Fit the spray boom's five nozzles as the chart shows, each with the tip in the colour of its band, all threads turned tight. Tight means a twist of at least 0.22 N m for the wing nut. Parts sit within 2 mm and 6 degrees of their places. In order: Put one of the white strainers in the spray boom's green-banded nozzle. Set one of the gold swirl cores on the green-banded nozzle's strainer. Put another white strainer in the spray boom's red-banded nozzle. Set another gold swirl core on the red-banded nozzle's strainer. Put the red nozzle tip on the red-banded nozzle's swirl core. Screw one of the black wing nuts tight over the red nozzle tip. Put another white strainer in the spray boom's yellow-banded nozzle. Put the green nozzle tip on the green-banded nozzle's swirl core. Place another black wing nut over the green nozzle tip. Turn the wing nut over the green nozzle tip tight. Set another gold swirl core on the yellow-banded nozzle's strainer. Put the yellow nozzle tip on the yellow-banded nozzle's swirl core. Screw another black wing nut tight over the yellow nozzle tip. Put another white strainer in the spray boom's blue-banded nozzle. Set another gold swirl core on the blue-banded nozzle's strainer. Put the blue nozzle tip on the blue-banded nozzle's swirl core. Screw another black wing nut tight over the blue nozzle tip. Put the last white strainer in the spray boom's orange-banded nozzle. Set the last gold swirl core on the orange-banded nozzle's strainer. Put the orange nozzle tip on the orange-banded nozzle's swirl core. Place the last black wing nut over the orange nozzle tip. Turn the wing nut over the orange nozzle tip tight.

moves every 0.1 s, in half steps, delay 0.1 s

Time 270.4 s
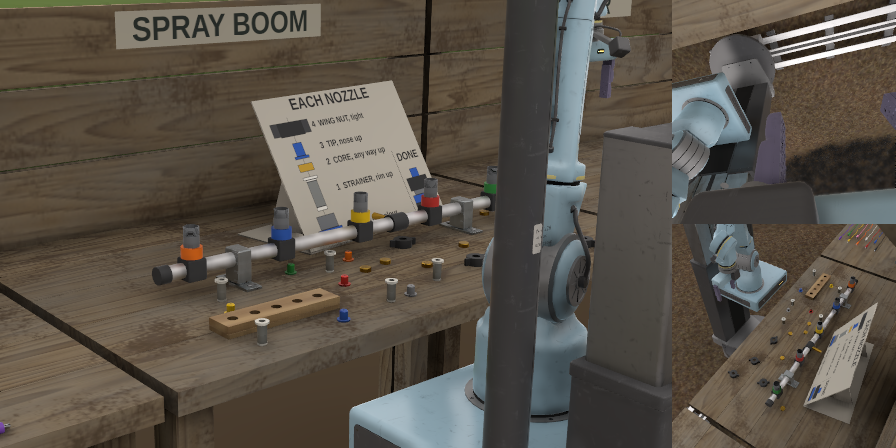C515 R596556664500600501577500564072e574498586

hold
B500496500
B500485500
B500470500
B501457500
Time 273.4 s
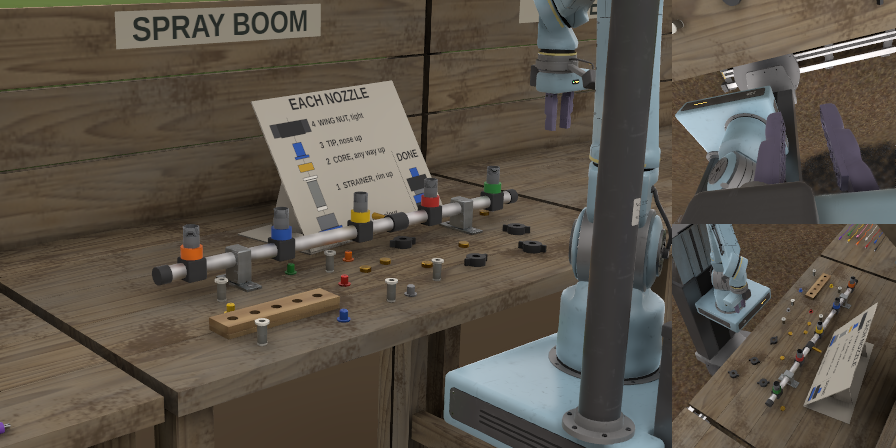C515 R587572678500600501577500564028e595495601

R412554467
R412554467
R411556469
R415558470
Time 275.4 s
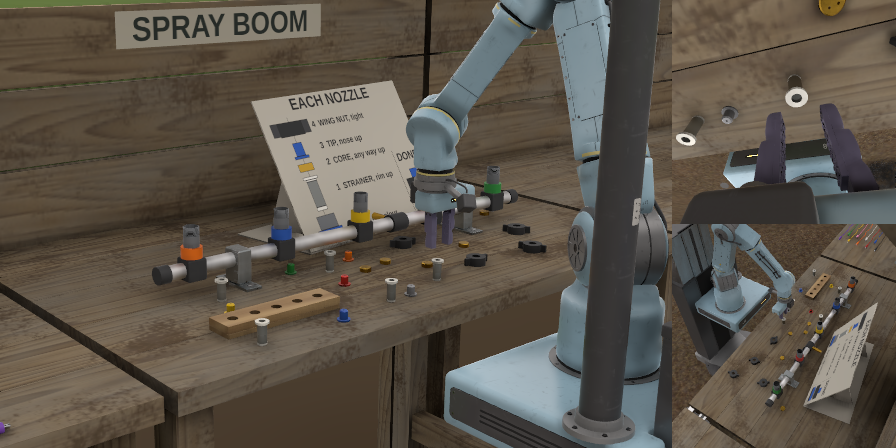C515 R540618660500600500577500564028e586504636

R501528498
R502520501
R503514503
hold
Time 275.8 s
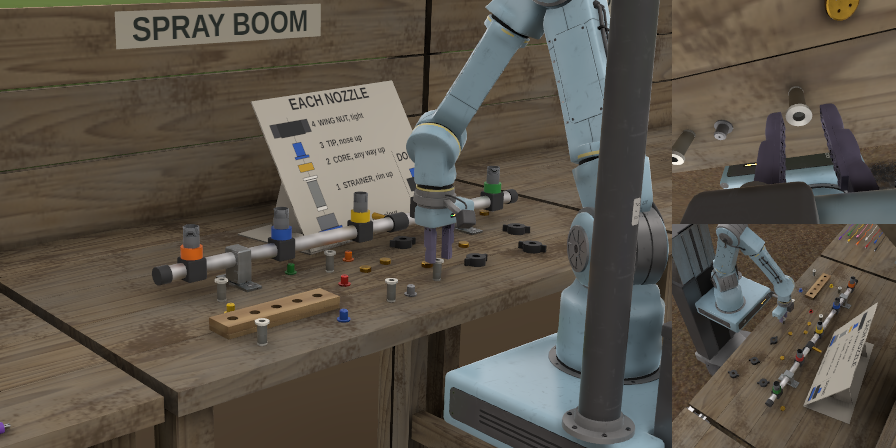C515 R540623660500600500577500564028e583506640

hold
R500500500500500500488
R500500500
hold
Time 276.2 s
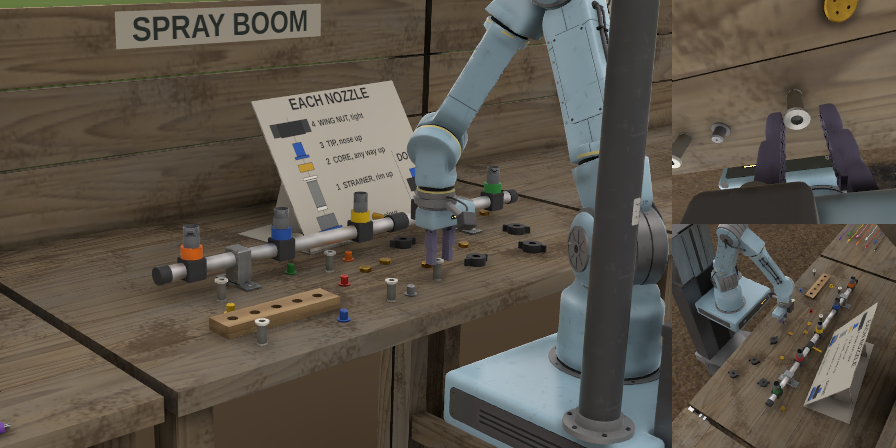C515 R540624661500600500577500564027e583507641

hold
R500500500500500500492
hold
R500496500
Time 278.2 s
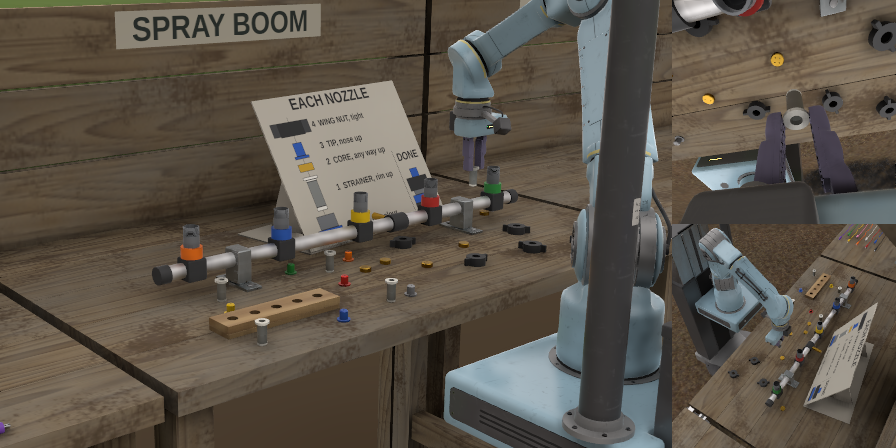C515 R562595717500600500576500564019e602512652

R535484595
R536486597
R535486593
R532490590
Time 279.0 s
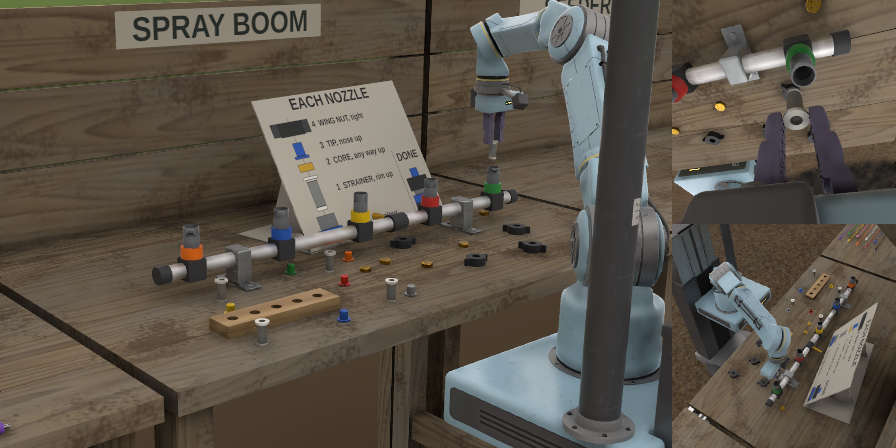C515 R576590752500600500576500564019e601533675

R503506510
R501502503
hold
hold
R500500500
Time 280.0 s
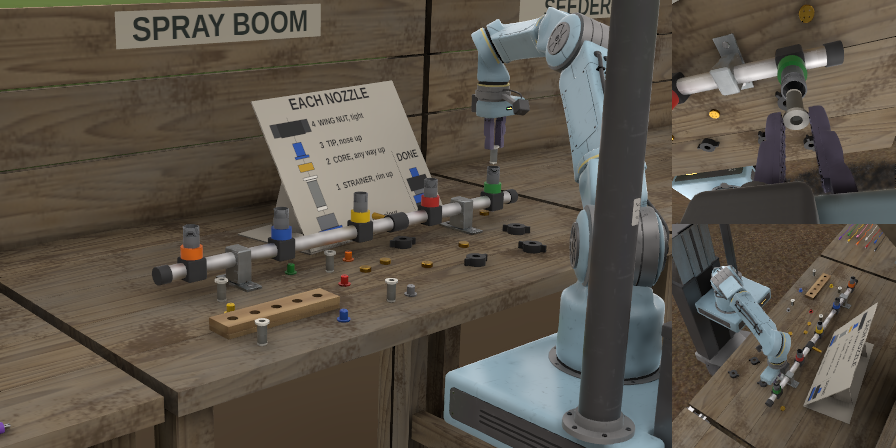C515 R577594755500600500576500564019e601536678

R500528500
R498526499
R500522500
R500516500
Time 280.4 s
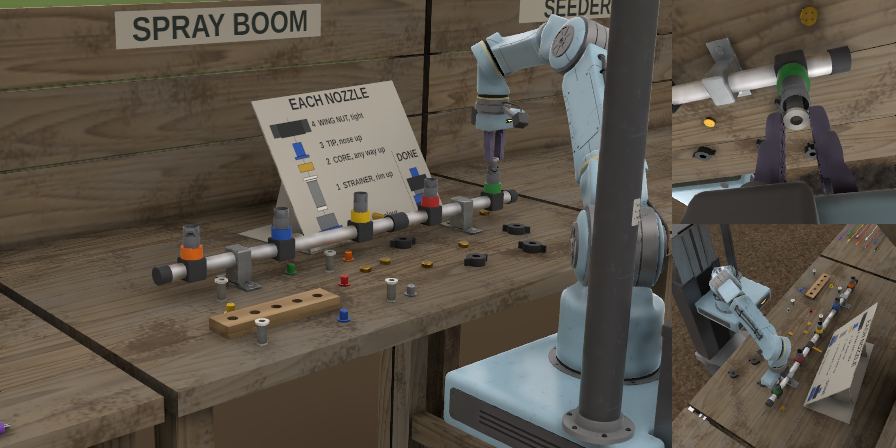C515 R578600755500600500576500564019e602538679

hold
hold
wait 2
R500500500500500500510
R500500500500500500507
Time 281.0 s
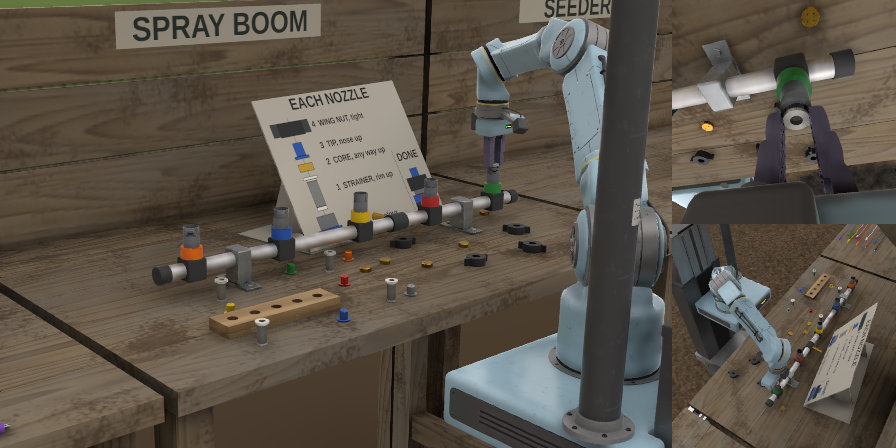C515 R578602755500600500577500564019e603538679

hold
hold
hold
hold
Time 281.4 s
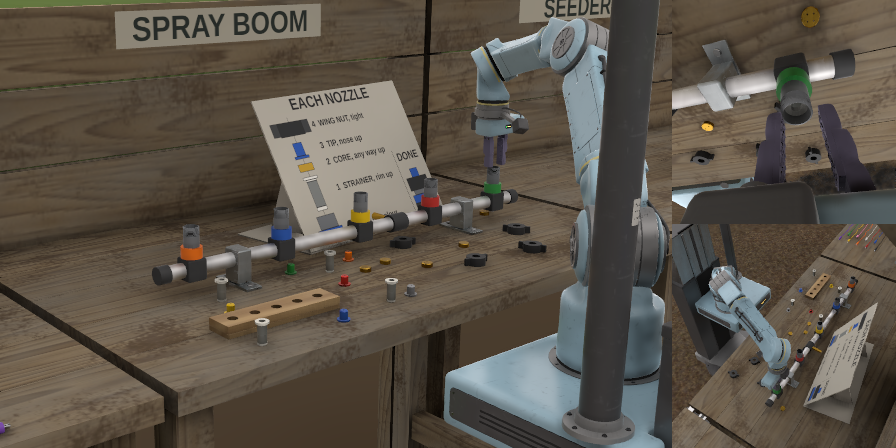C515 R578602755500600500577500564026e603538679

R498496499
R496486501500502500500
R492478504500506500500
R483484513500512500500
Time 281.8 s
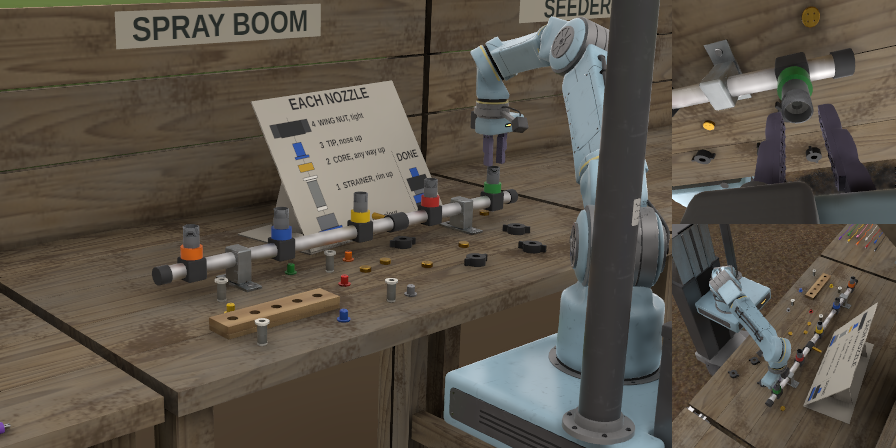C515 R577601755500600500577500564026e602538679

R472498524500518500500
R464516530500526500500
R462530531500532500500
R466540530501532498500
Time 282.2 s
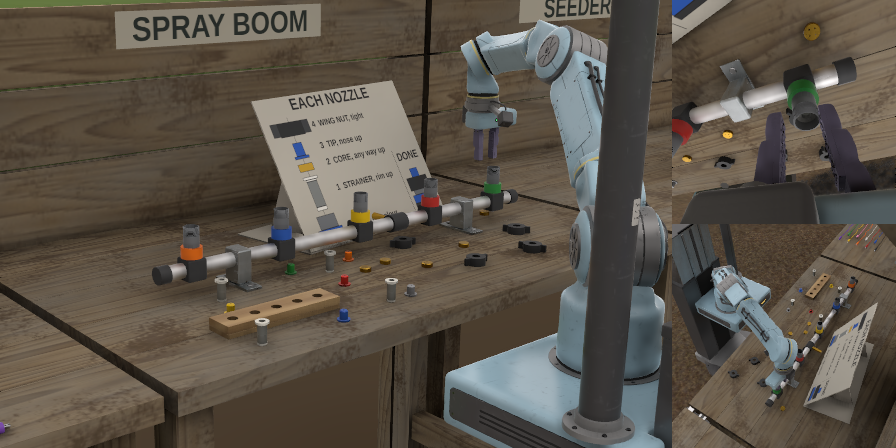C515 R572600760500600500585500553026e596543682

R471544528501532498500
R479546524500534500500
R481550523502534501500
R488556521502532501500
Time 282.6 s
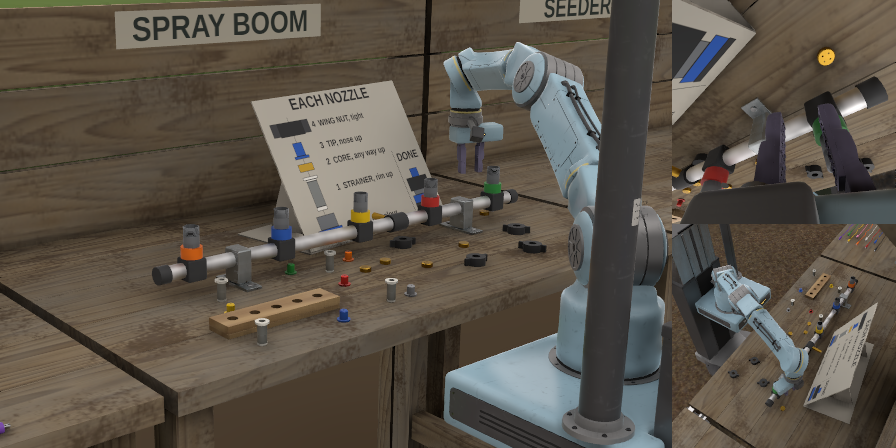C515 R566609766500600499595500530026e588555688

R496554518500532500500
R507550515500528500500
R511542510500522500500
R515528505502514501500
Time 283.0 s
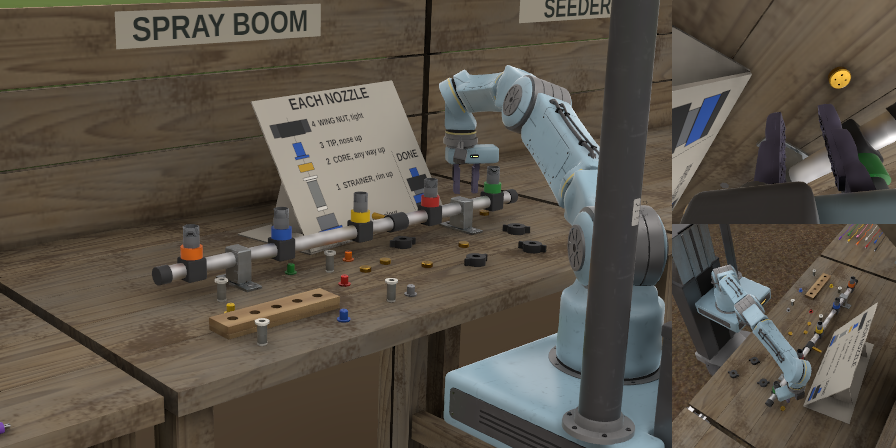C515 R565619769500600499600500509026e586564692

R514518503
R508508501500502500500
hold
R500500500
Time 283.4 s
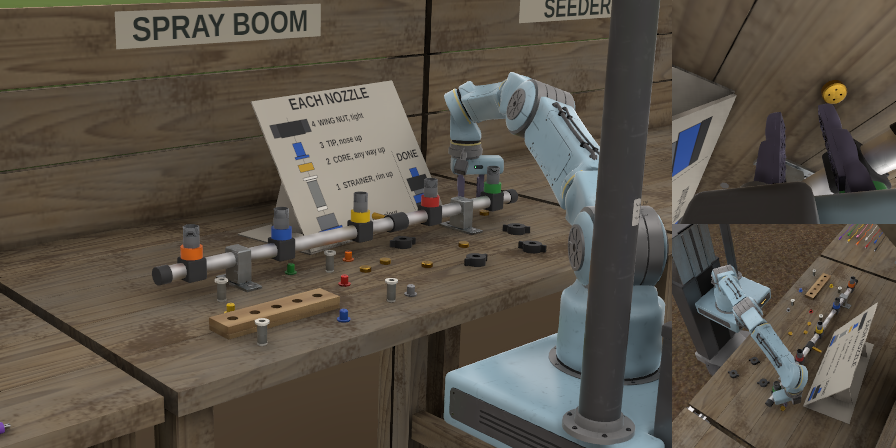C515 R567625771500600500600500500026e587566692

hold
hold
R504502499
R508506501
R510506501
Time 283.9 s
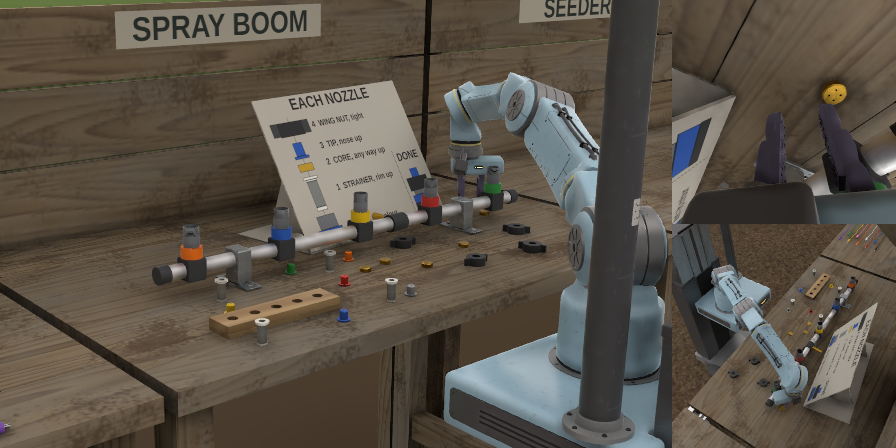C515 R568625771500600500600500500026e588566692

R510508501
R509506499
R509506499
R508506501
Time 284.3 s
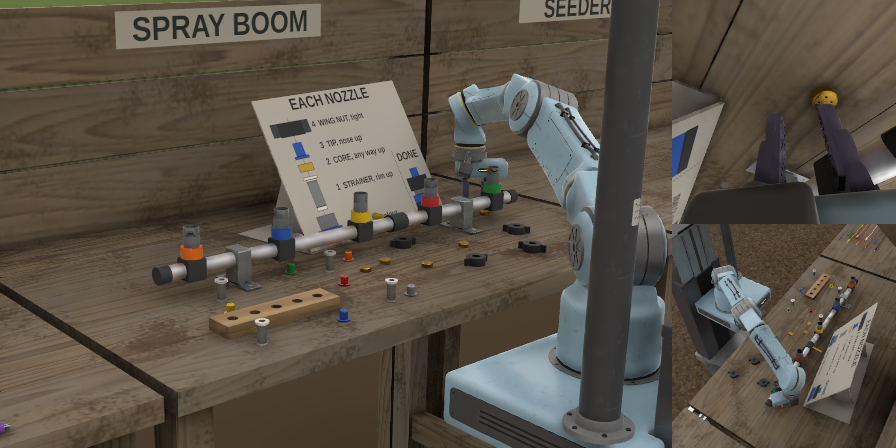C515 R570627771500600500600500500026e589566693

R510506501
R511506500
R511506500
R510506501
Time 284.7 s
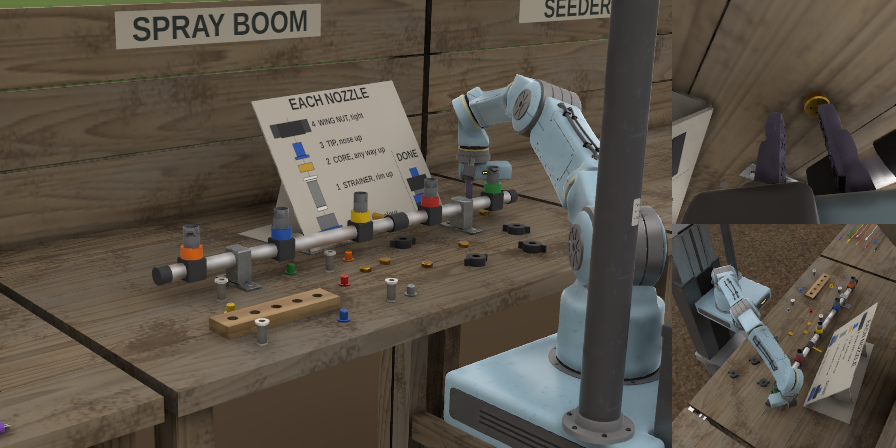C515 R572628771500600500600500500026e591566693

R508508501
R509508499
R509506499
R511506500500500500503
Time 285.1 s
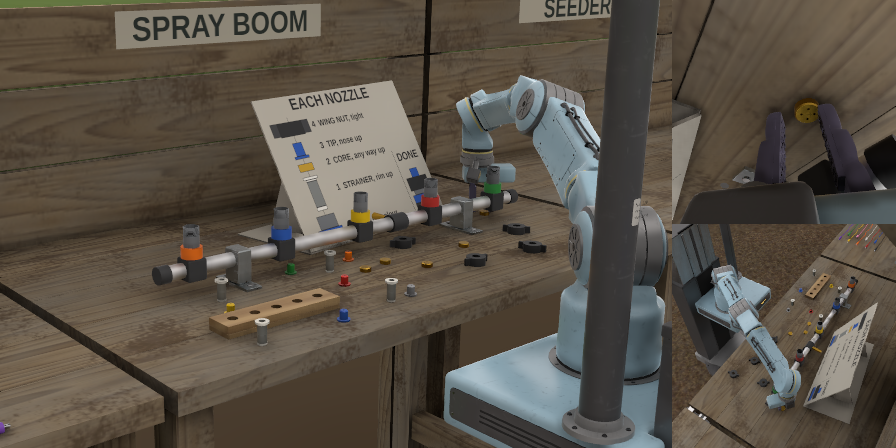C515 R574630771500600500600500500026e592566693

R511508500
R508506501e512504502
hold
hold
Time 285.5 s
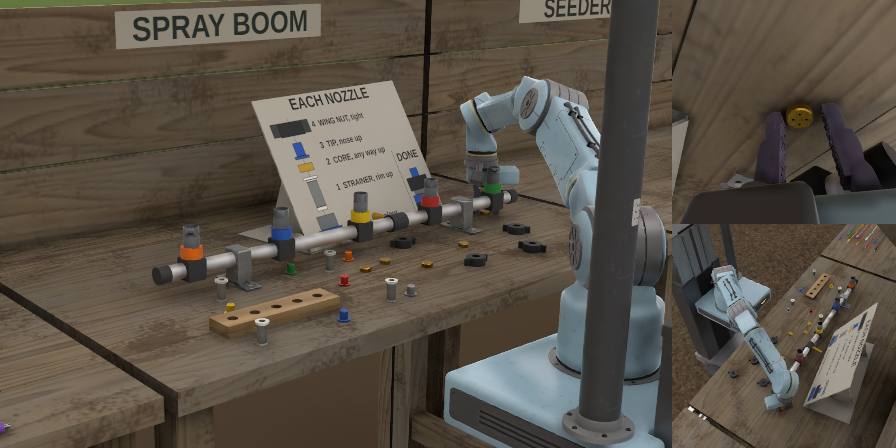C515 R576631771500600500600500500029e594566693

hold
hold
hold
R500500500500500500486
hold
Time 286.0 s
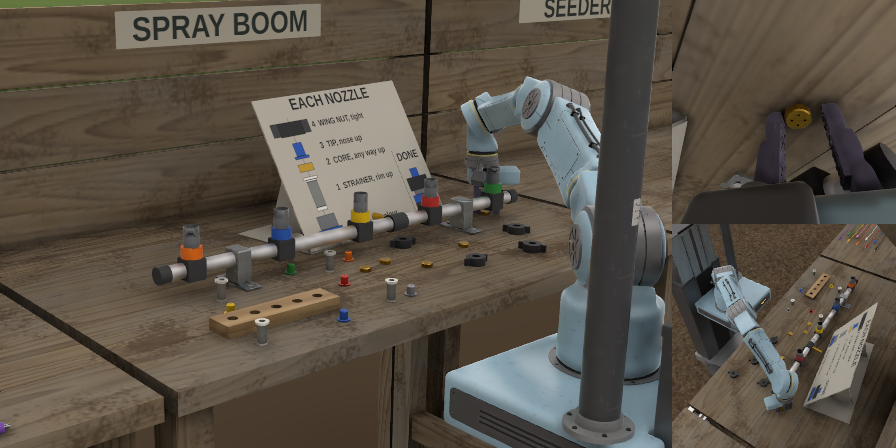C515 R576631771500600500600500500029e594566693

hold
hold
hold
R500500500500500500491
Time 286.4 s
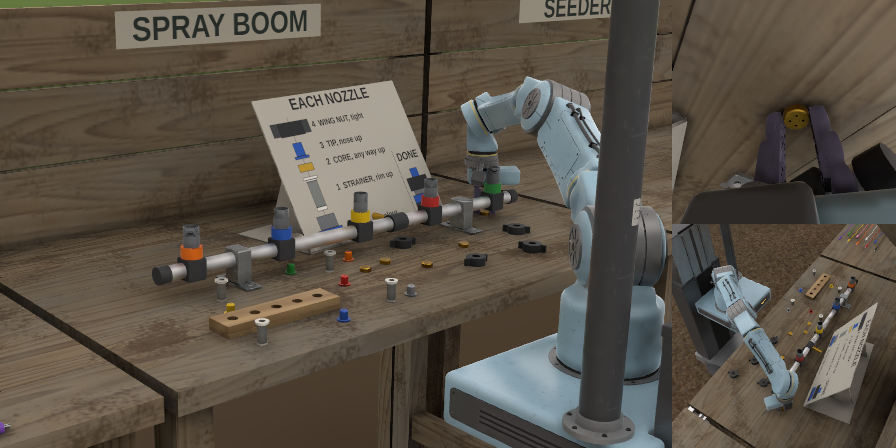C515 R576631771500600500600500500019e594566693

hold
hold
R494496500
R483488500
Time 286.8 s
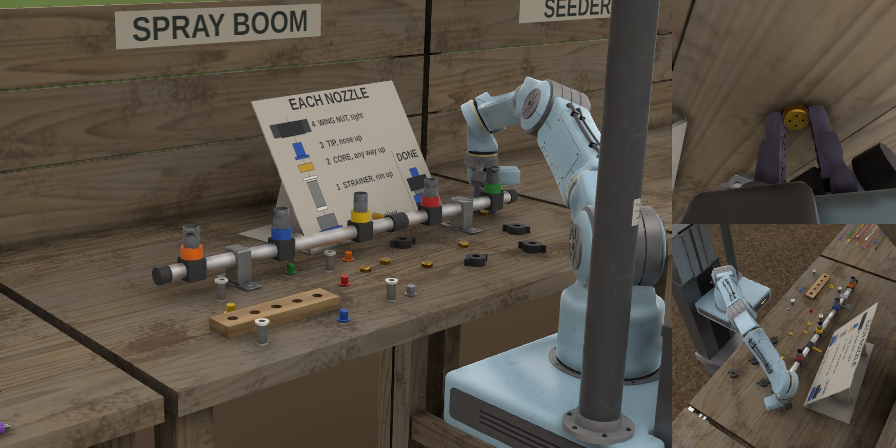C515 R576631771500600500600500500019e594566693

R468476499
R449464499
R442448497
R449430488
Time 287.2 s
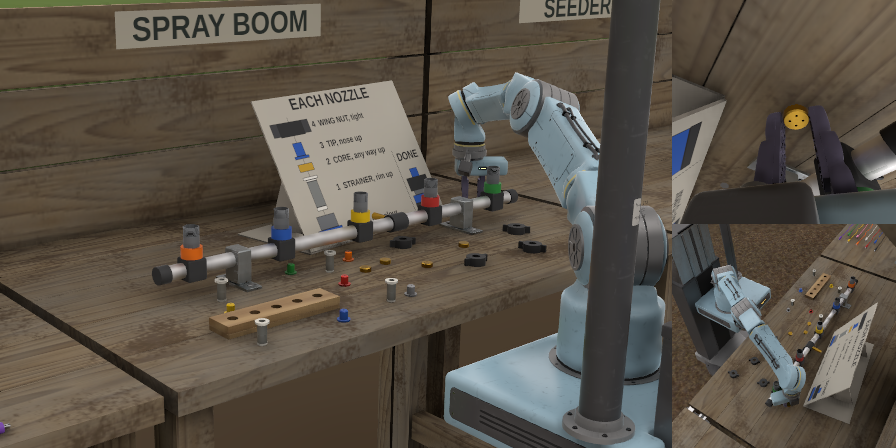C515 R570626771500600500600500500019e589566692

R472416482
R501410473
R528418468
R549430462
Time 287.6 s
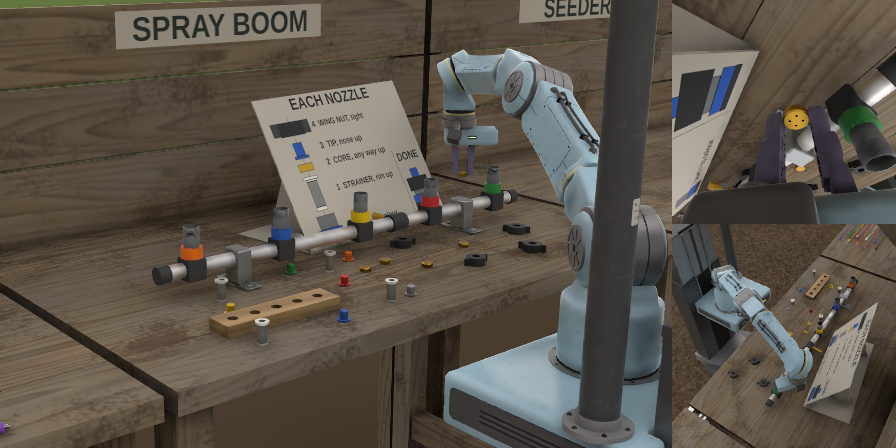C515 R564607766500600500600500500019e585557689

R554450462
R552468465e551442469
R543484475
R526500486
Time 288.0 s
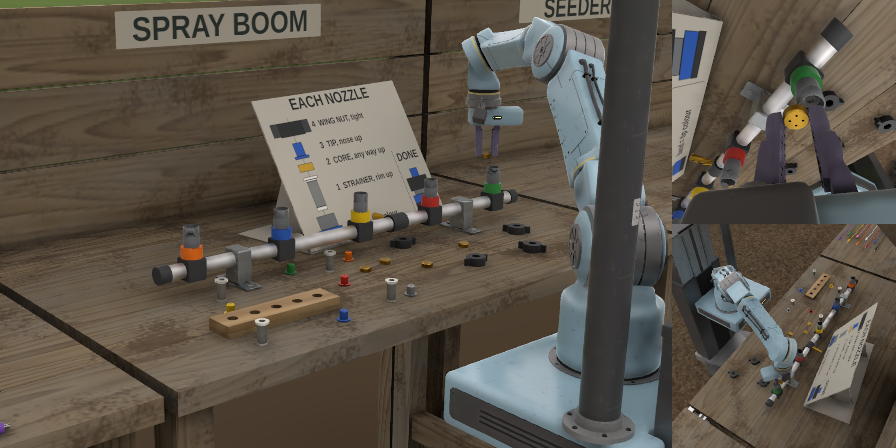C515 R575597758500600500600500500019e595541681

R511510493
R503508497
R503502499
hold
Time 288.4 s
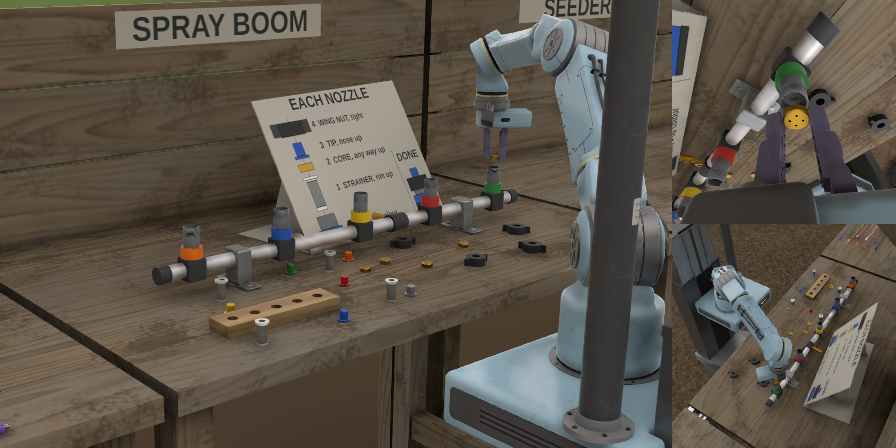C515 R577598757500600500600500500019e599538679

hold
R499514502
R497524501
R497520501
R500508500
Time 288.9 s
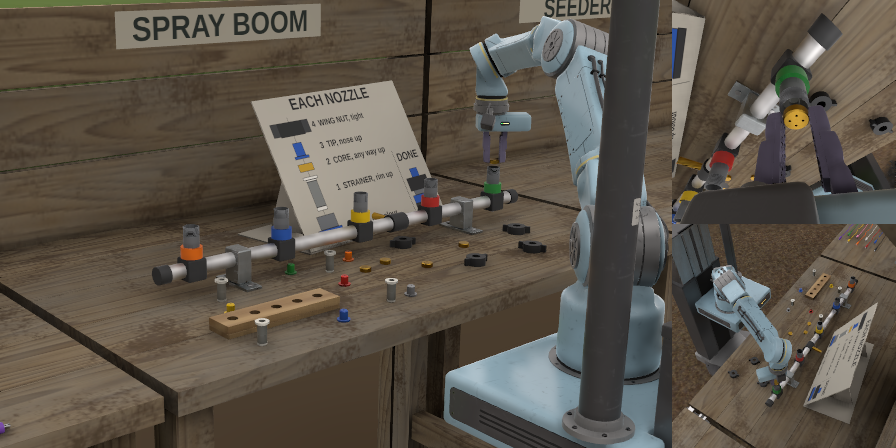C515 R577601757500600500600500500019e599539680

R500504500
R500504500
hold
R500502500
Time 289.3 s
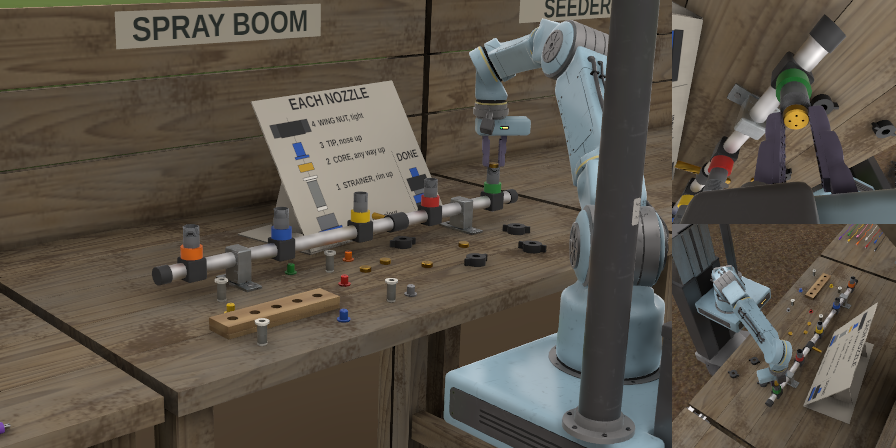C515 R577602757500600500600500500019e599539680

hold
hold
hold
R500500500500500500510
R500500500500500500507
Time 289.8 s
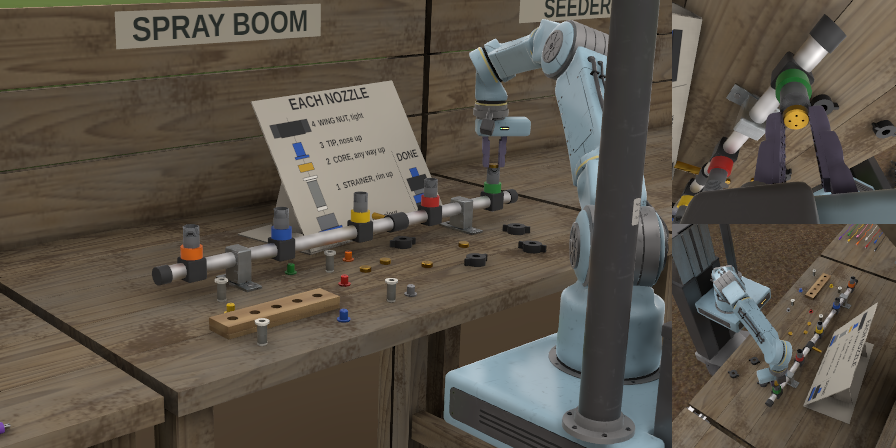C515 R577603757500600500600500500019e599539680

hold
hold
hold
R498498499
R496496499
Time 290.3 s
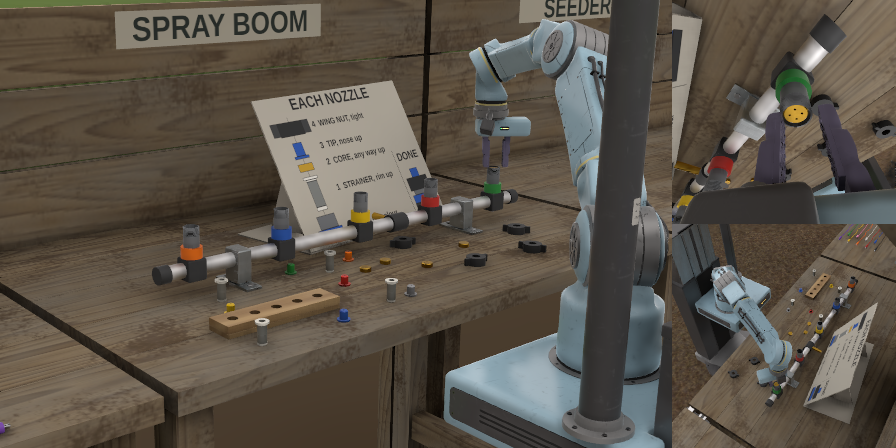C515 R577603757500600500600500500026e599539680

R493486491
R488476479
R479476452500496500500
R468486427500494500500
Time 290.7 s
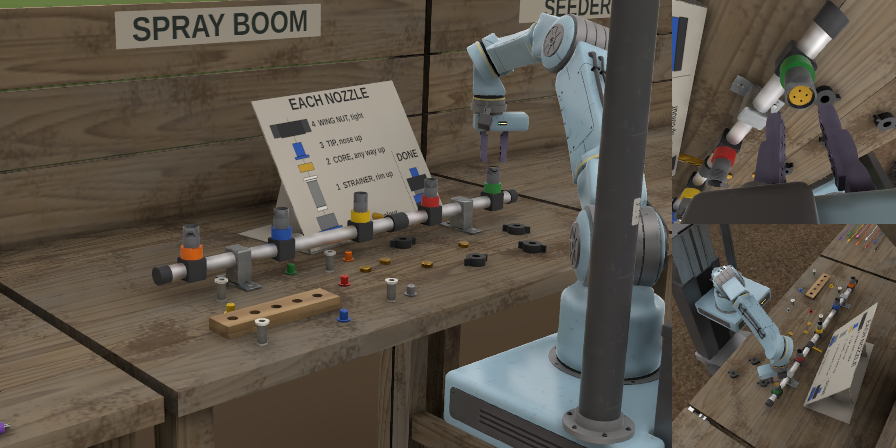C515 R575599754500600500600500501026e599537678

R459492411500492500500
R455498404500490500500
R455502404500488500500e502448446
R456504402499488502500
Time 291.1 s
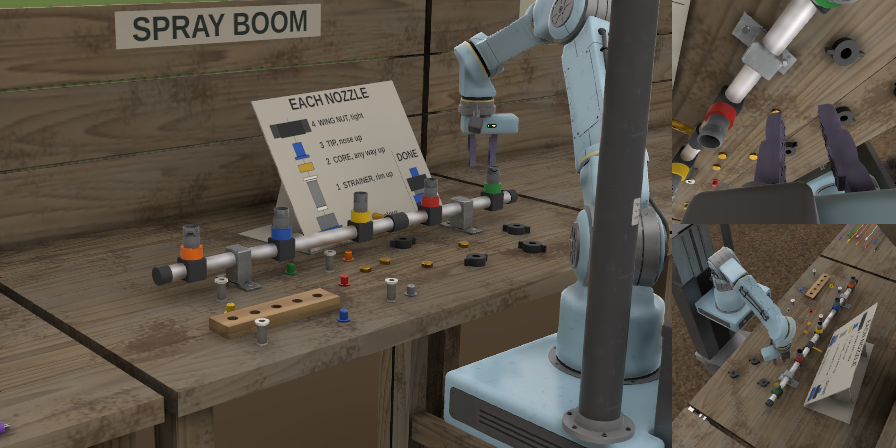C515 R566598734500600500600500507026e598523666

R457508404497488501500
R453508403498486499500
R453510403500486500500
R455510404500486500500
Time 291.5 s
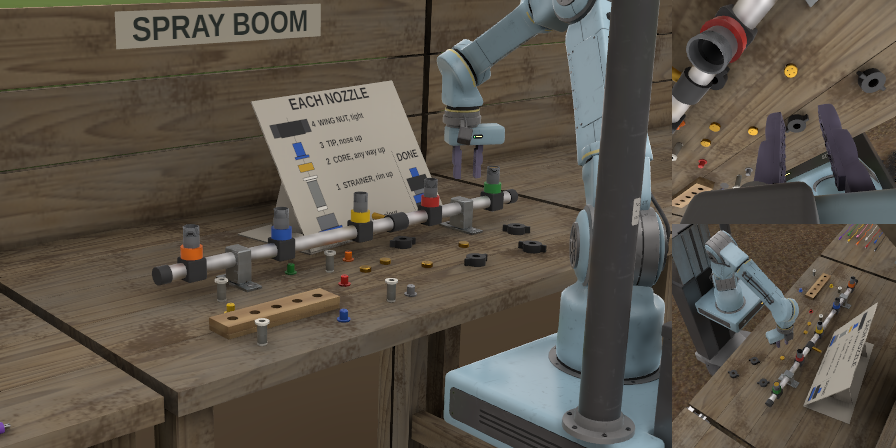C515 R556600713500600500598500517026e597514655

R455510404498486499500
R453512403498486499500
R455512404499488502500e486480461
R455512404499486502500e487482464
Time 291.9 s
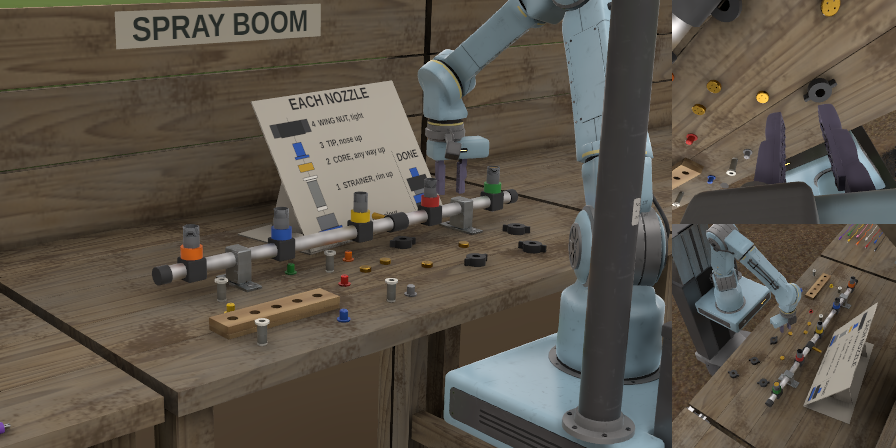C515 R546602692500600500596500527026e593508645

R455514404500486500500e482484466
R453516403500486500500
R455516404500488500500
R455516404498488499500
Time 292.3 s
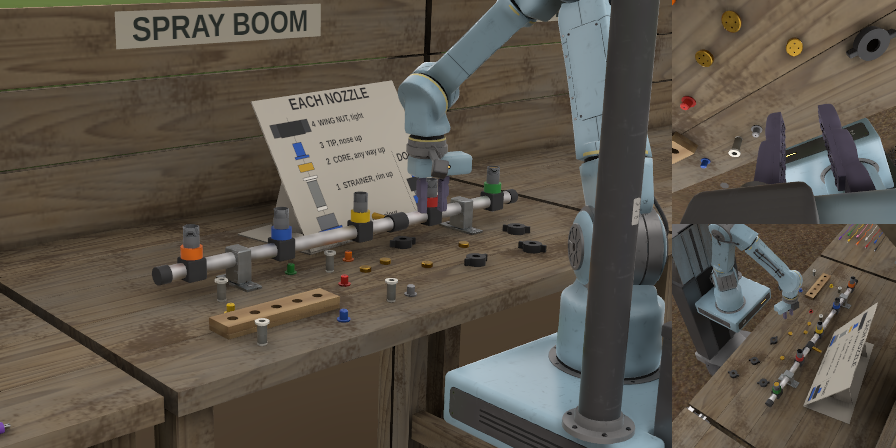C515 R537605674500600500593500536026e589504637

R455518404498488499500
R455520406500488500500
R456524408499488502500
R457526411499488502500
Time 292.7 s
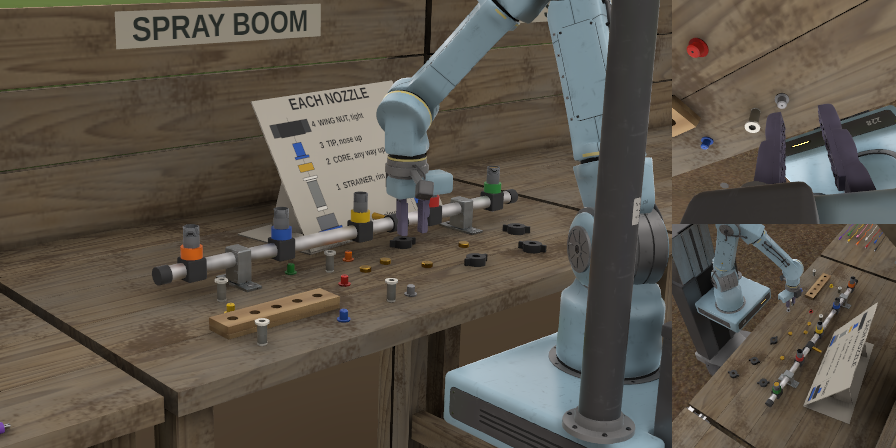C515 R527609653501600500590499544026e582503631

R464528422500492500500
R473530438500494500500
R483528464e472514513
R491522482
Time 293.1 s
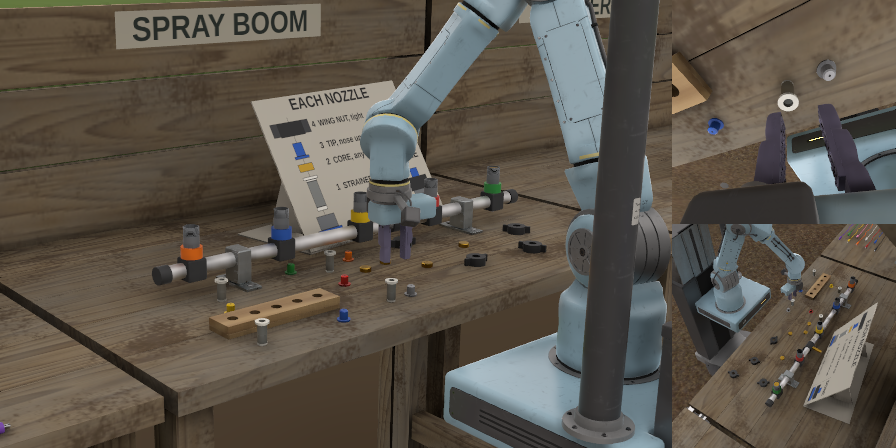C515 R519616635500600500587500550026e574504630

R496512492
R499504497
hold
hold
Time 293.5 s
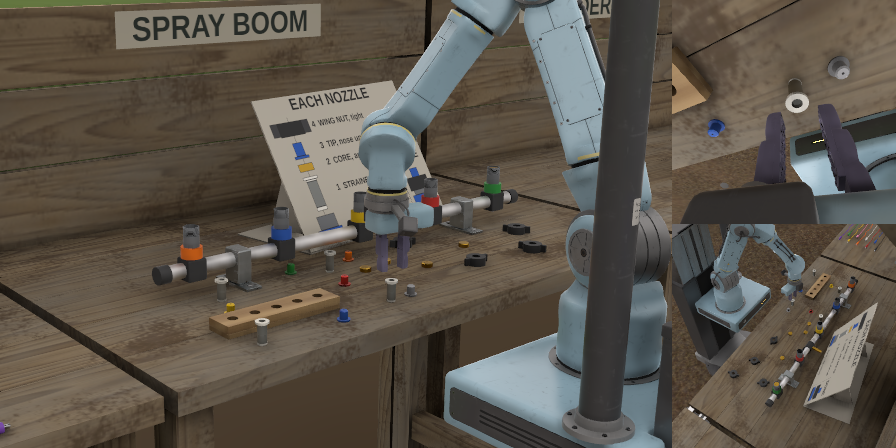C515 R518618634500600500587500550026e571506632

R501506498
R501512498
R500520500
R500522500
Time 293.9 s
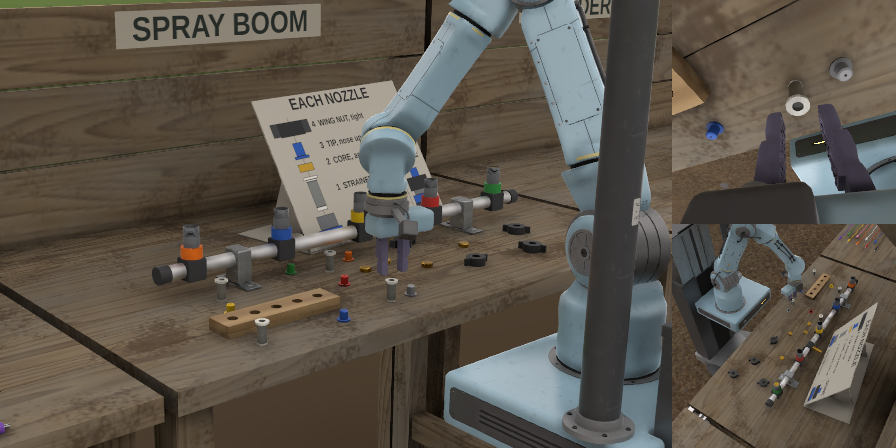C515 R518620634500600500587500550026e570506632

R502518501
R504512501
R503508503
hold
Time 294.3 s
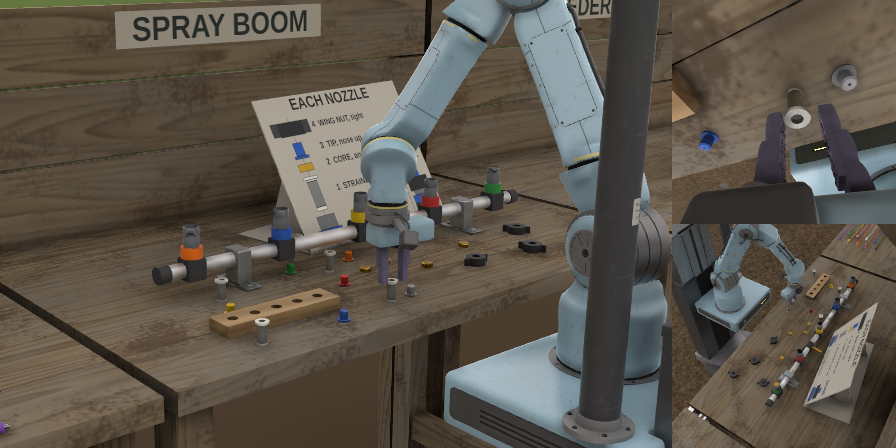C515 R519624634500600500587500550026e567508634

hold
R500500500500500500489
hold
hold
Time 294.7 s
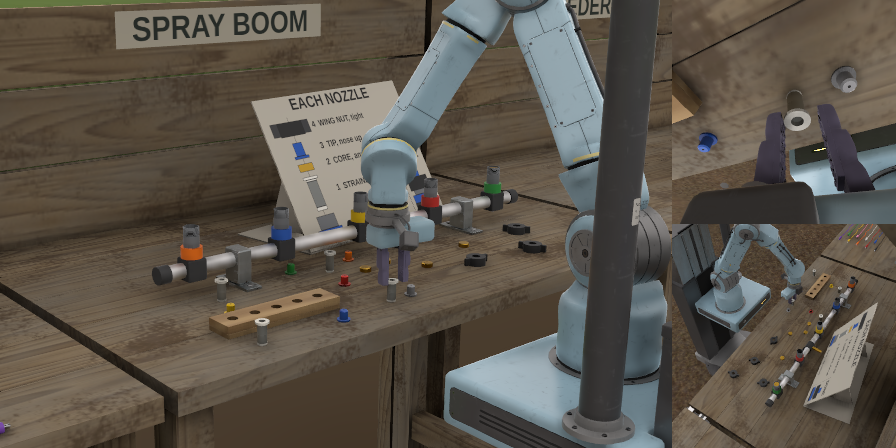C515 R519624634500600500587500550023e567508634

hold
R500500500500500500492
hold
R500496500
